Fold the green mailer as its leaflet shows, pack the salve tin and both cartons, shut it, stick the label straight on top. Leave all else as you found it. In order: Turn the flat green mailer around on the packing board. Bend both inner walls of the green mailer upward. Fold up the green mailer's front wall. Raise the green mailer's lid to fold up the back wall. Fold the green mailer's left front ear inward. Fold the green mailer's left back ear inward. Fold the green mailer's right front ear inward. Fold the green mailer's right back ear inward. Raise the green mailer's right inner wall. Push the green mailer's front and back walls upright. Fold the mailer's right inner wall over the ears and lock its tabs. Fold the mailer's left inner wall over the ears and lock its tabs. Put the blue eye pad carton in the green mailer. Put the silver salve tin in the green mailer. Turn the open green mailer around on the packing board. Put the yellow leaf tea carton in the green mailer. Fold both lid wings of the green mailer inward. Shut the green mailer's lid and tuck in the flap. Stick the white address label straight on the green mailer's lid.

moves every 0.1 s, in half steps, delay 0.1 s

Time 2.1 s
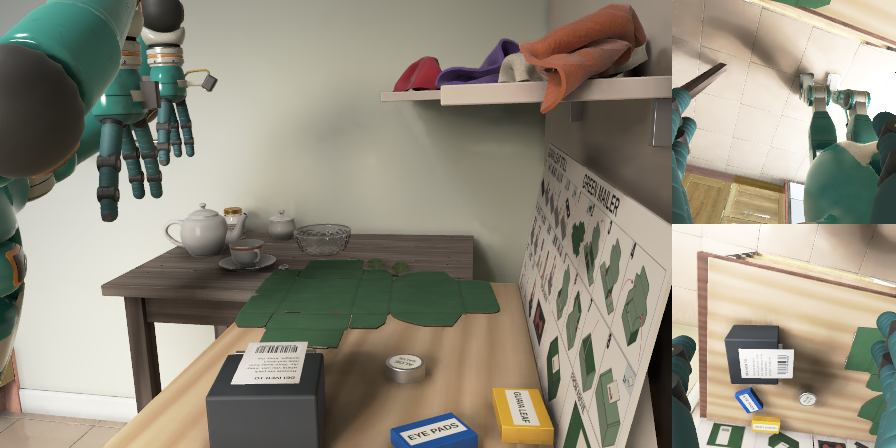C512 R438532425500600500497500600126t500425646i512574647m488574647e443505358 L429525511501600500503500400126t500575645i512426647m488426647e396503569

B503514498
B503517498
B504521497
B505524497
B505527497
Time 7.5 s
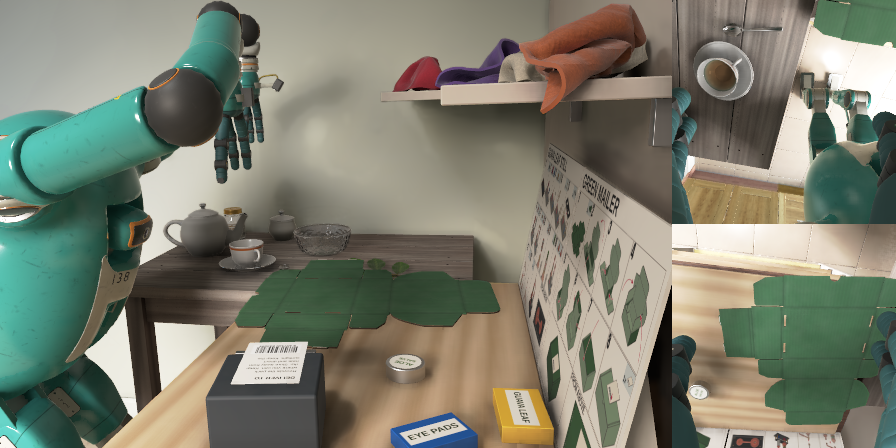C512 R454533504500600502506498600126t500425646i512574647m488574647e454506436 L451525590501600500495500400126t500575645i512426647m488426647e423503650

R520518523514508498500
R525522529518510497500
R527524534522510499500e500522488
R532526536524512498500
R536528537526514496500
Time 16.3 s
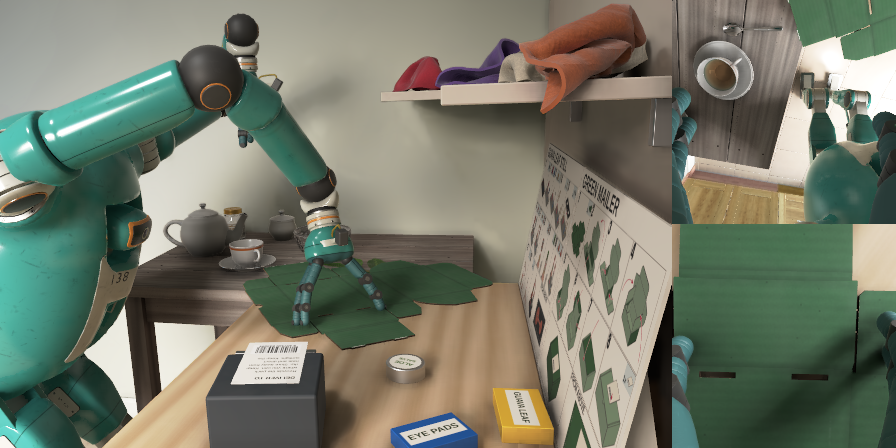C512 R499596495515591462409498458126t500423645i512574647m488581644e456497470 L450525590501600500495500400126t500575645i512426647m488426647e423503650

R544518508498464502500t500503502m500476508
R544518510498464500500t500504502m500476508
R543518514500464500500m500476507
R541518516500464500500t500505502m500475507
R539520518500462500500t500504501m500475507
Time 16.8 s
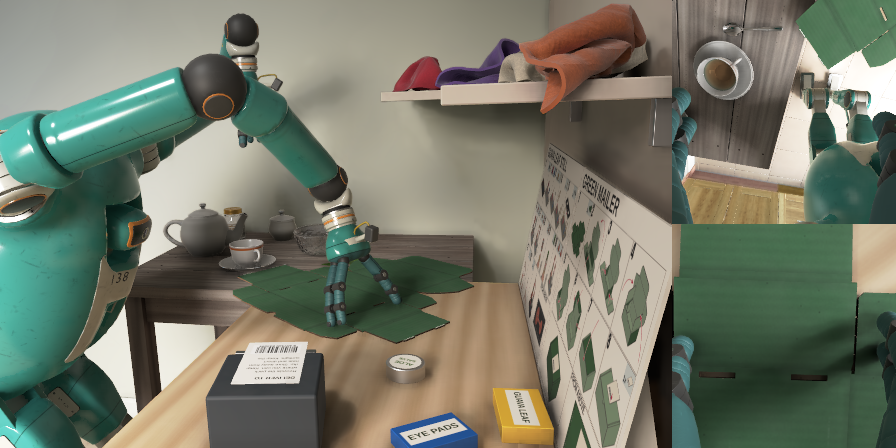C512 R511596498527591469429497430126t500424645i512574647m488577645e457500468 L450525590501600500495500400126t500575645i512426647m488426647e423503650

R537520521500462500500
R536522525500464500500m500477506
R534522527500464500500m500477506
R530522528500462500500e505518507
R528522528500462500500t500501500
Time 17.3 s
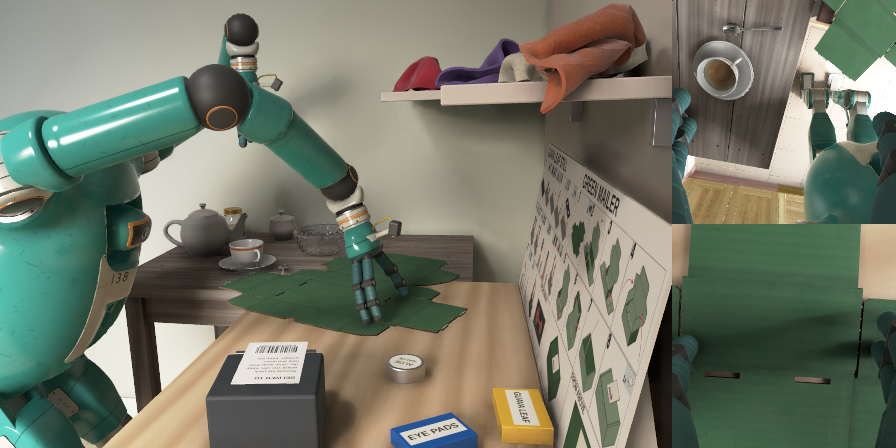C512 R520596503534591478452497412126t500427646i512574647m488574647e459504468 L450525590501600500495500400126t500575645i512426647m488426647e423503650

R525522531500464500500t500500501
R523522533502464500500t500499500m500480505
R521522535502464502500m500481505
R519522536502464502500m500482505
R517522536502462500500t500499499
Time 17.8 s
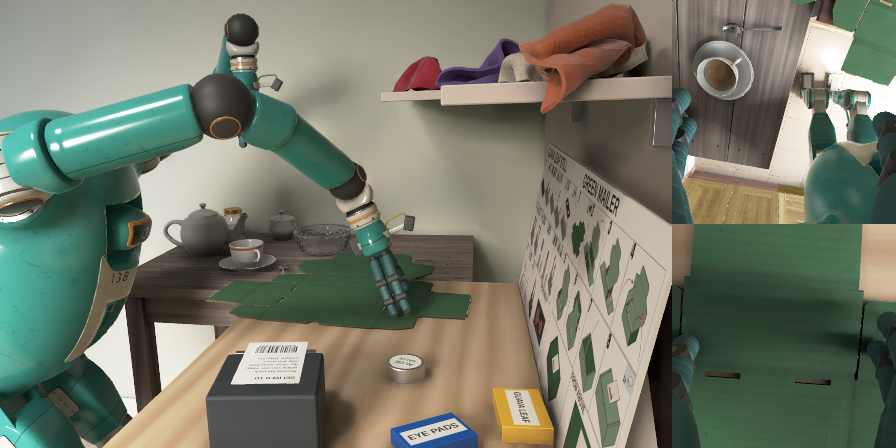C512 R527596511540591490485496401126t500427646i512574647m488571648e459507469 L450525590501600500495500400126t500575645i512426647m488426647e423503650

R514522536502462500500t500498499m500483505
R510522539502464502500m500484504
R508522539502464502500m500485504
R506522540502464502500
R504520538504462499500m500484505
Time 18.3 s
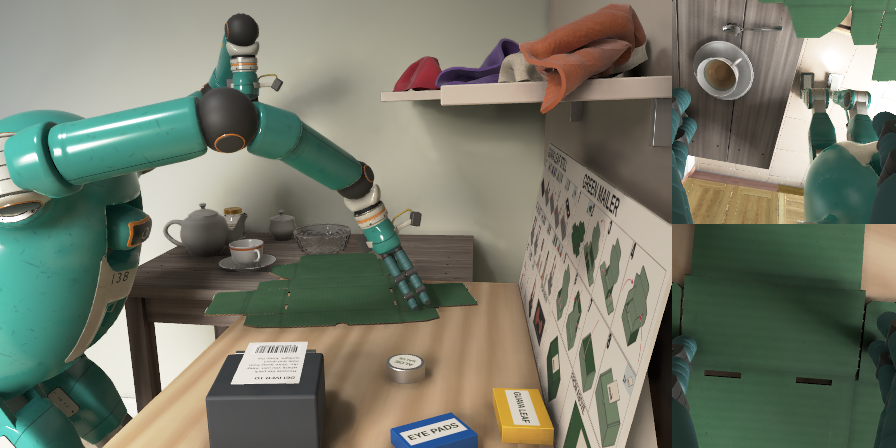C512 R531596520541591503517495402126t500426646i512574647m488572647e461512470 L450525590501600500495500400126t500575645i512426647m488426647e423503650

R500520538504462501500m500485505
R495520537502464502500t500498500
R493520537502464502500m500485504
R491520538503462504500t500498499m500486504
R487520536503462504500
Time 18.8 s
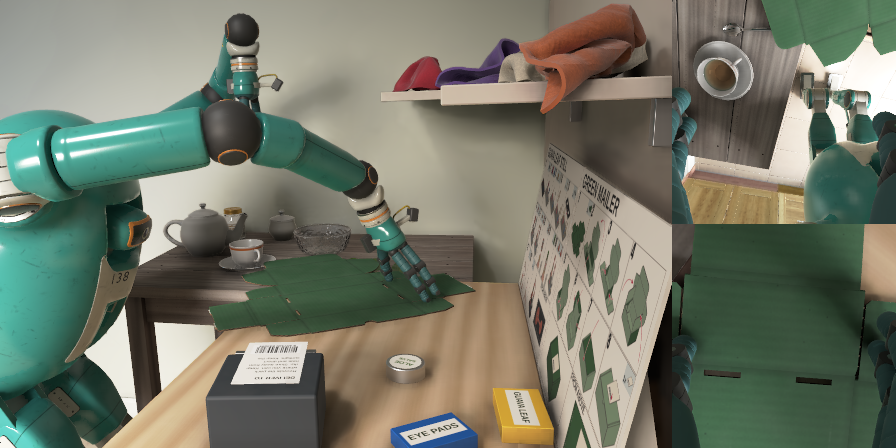C512 R532596529538591516547495412126t500425646i512574647m488572648e461516470 L450525590501600500495500400126t500575645i512426647m488426647e423503650

R485520535502464502500m500488503
R483520535502464502500t500498499
R479520535501464504500
R474520532501462504500m500489503
R472520530501462504500m500490503
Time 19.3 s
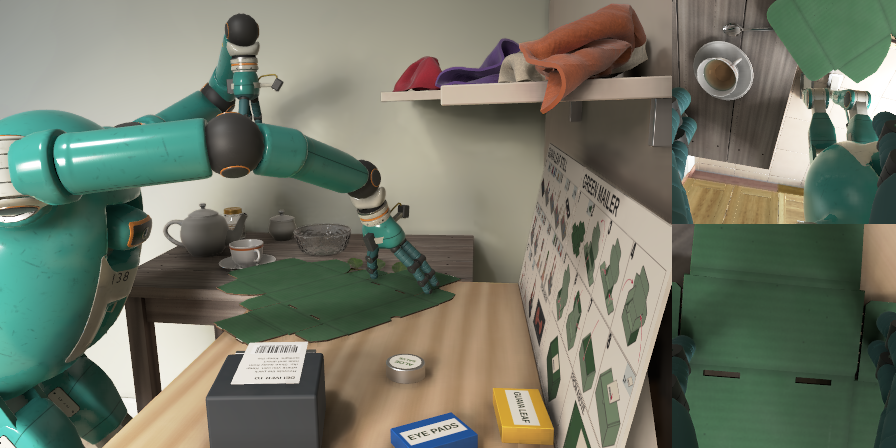C512 R529596538532591527572495431126t500425645i512574647m488571647e462521470 L450525590501600500495500400126t500575645i512426647m488426647e423503650

R472520528501464504500
R470520527501464504500m500491503
R467520525501462504500
R465520523500462502500m500491503
R463520522500464502500m500492503
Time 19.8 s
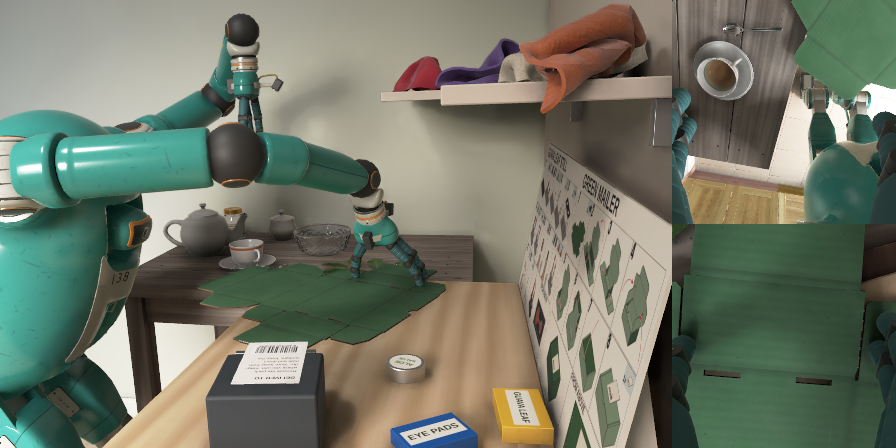C512 R523596545521591535590496458126t500425645i512574647m488572647e462525470 L450525590501600500495500400126t500575645i512426647m488426647e423503650

R460520518499464504500
R460520516498462502500
R460520514498462502500m500492503
R459520510498462502500t500497499m500493502
R461520508498466502500
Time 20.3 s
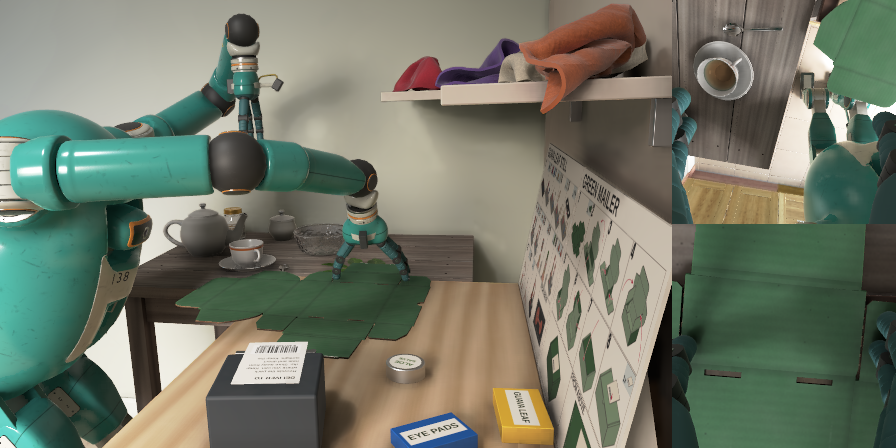C512 R514596549509591540599496488126t500426646i512574647m488572647e462528470 L450525590501600500495500400126t500575645i512426647m488426647e423503650

R472520504498478502500
Rm500494502
R490520499
Rt500496499
R490520499498496502500m500494502
R479520493498490500500m500495502e503500493
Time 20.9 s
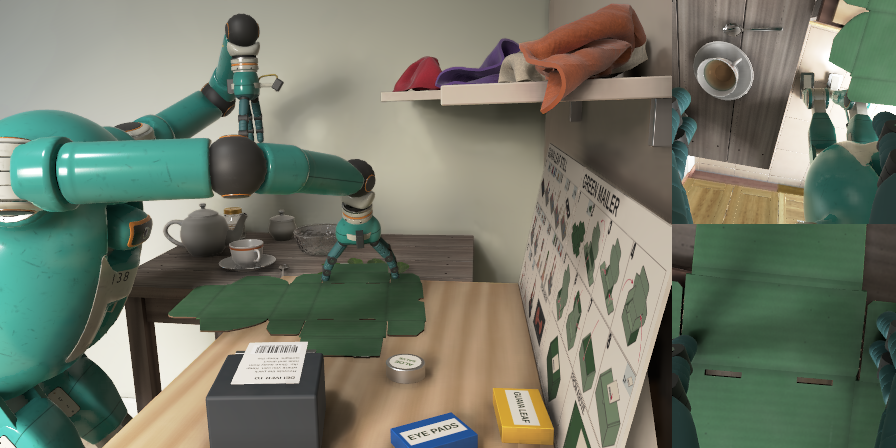C512 R509596550502591541600496503126t500426646i512574647m488573647e462529469 L450525590501600500495500400126t500575645i512426647m488426647e423503650

R468518489498484500500t500495498
R474506490
R485492494498492500500t500495497m500496502
R494478499498496500500m500497501
R498468500t500500499m500501500
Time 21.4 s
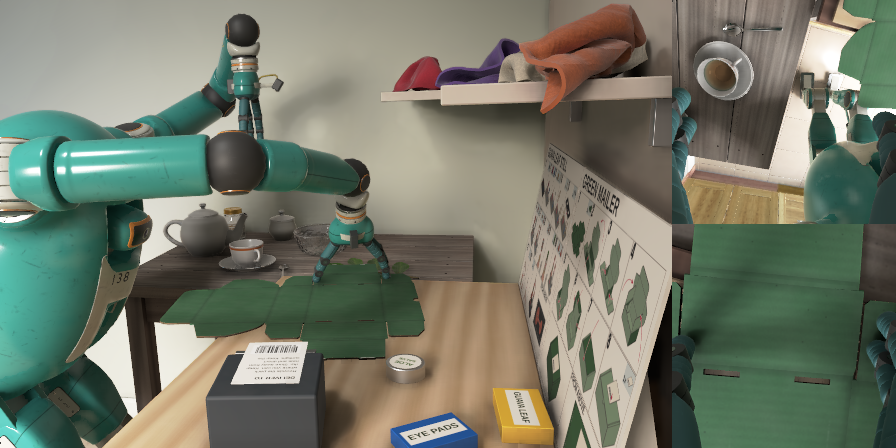C512 R505596549499591541599496510126t500424646i512574647m488571648e462527466 L450525590501600500495500400126t500575645i512426647m488426647e423503650

R500478500t500502501m500504498
Rt500503502m500505498
R500500500
hold
Rt500501500
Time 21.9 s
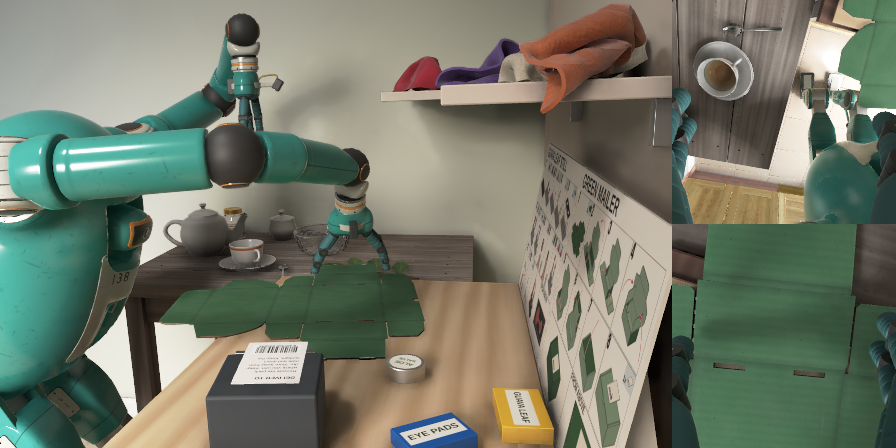C512 R505591549499591540599497511126t500424645i512574647m488573647e462524466 L451525590501600500495500400126t500575645i512426647m488426647e423503650

hold
hold
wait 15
R497492480501516504500t500504500i500496500m500496500 L516512496498500498500t500496500i500504500m500504500
R494484458501534508500t500512500i500488500m500488500 L531524491497500496500t500488500i500512500m500512500
R493478436501540508500t500512500 L547534487497500494500t500488500i500512500m500512500
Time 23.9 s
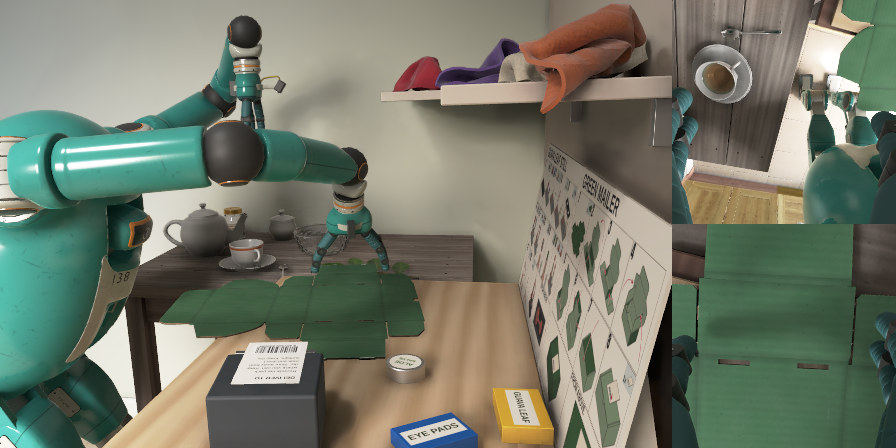C512 R504590546500591541600498503126t500428646i512571647m488571647e462523464 L453527589501600499495499400126t500573646i512429647m488429647e423503650

R488476423499540508500t500510499i500489499m500490499 L554540486495498495500t500490500i500511500m500511500
R490474417499540508500t500507499i500489499m500490499e481452426 L560544483495498495500t500493500i500511500m500511500
R490474417499540508500t500506500i500489500m500489500 L562546483495500495500t500494500i500511500m500511500
R491476414500540510500t500505500i500488500m500488500 L562546483495500495500t500495500i500511500m500511500
R491476414500540510500t500506500i500487496m500488497 L562546483495498495500t500494499i500511498m500511498
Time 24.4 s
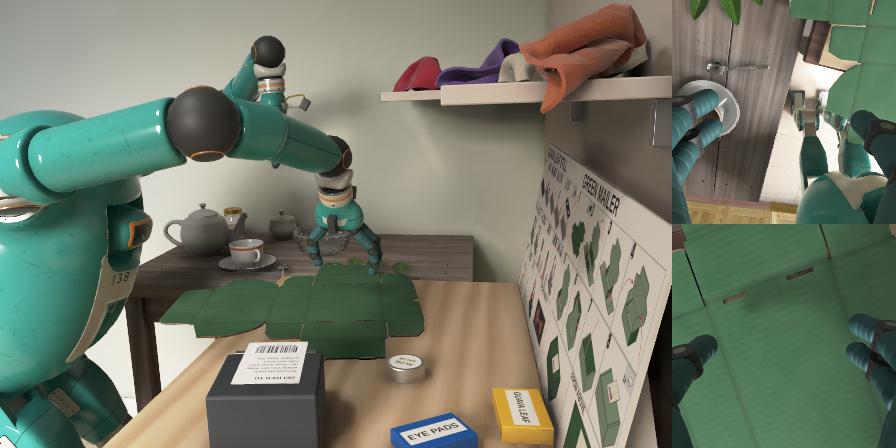C512 R502583525509592539593505465093t500442645i512552646m488553647e458512443 L468538585505600495496495400093t500558646i512448647m488448647e429509648

R493474414499540508500t500508500i500488493m500488494 L560546483497500494500t500493499i500511494m500511494
R493474412499540508500t500508500i500493495m500494497 L560546485497500494500t500492500i500509494m500509494
R495476412499540508500t500509498i500496495m500495494e459470441 L562546485495498493500t500491499i500506494m500506494e520518485
R495476412499540508500t500509495e458474446 L560548483495498493500t500491495
R495474410499540508500t500508493i500500499m500499498e456478448 L558548483495500495500t500491492
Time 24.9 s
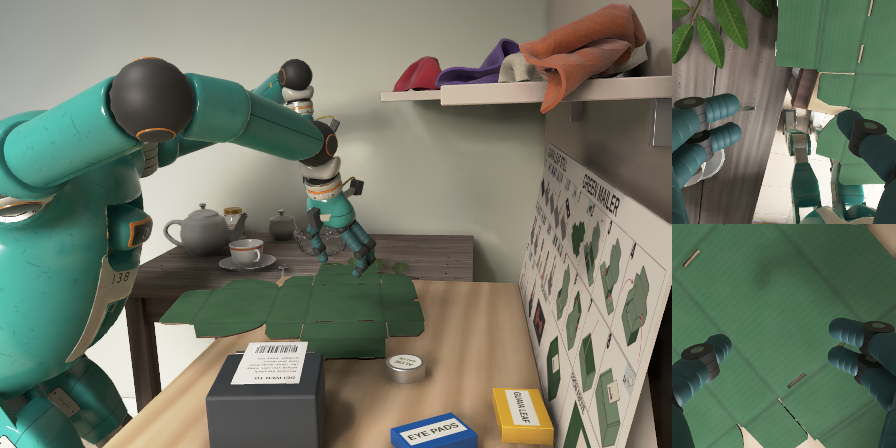C512 R500576500516593534573512432066t500454644i512538639m488538640e447504425 L486551580510599491497491400067t500546645i512462640m488462640e437515644

R496478408499540510500t500506501i500495498m500495498e454482450 L558552485495500495500t500495501i500504498m500504498
R498476407500538510500t500499501i500501500m500500499e452484453 L556554485497500494500t500501500i500500499m500500499
R496480408499538508500t500502498i500499500m500499500e453490454 L551558486497498494500t500498498
R500490405499540508500t500508496i500497499m500497499e455496458 L543560488495498493500t500491497i500504500m500504500
R502508407499540508500t500501496i500501500m500502500e462504463 L535564491495500495500t500499497i500498500m500498500
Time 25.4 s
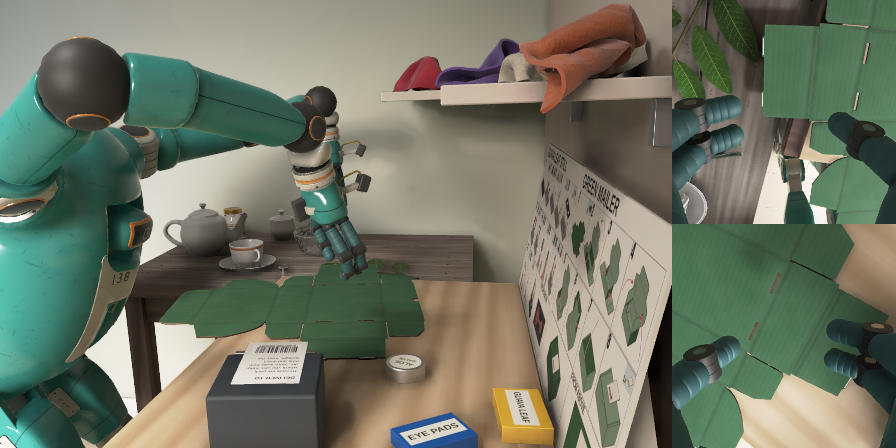C512 R499571478520594528545516412059t500460642i512536638m488536638e435499411 L500564576514598488497488401059t500540641i512464638m488464638e444522639

R509532424499540508500m500502500e481510479 L528560496495500495500t500501497i500498500m500498500
R514554447499540508500 L520554497495498495500
R518560471499540508500 L510548500495498495500
R521548489499538506500 L506534501497500494500t500501500
R512528498499524504500 L502518500497500496500
